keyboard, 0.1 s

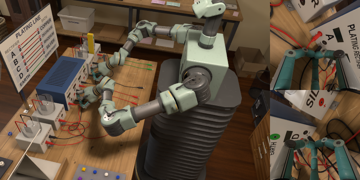R -219 943 1104, -70 70 14, 69 71 -14, 1, tips 0 -7 130, 8 3 133, -10 3 133. L -267 944 875, -70 70 15, -69 -71 14, 1, tips 0 6 130, 9 -4 133, -9 -4 133. Base. Camera 1829, 4 69 72, 100 -6 0

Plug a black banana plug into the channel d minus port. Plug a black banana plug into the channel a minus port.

R> x1 L> x1
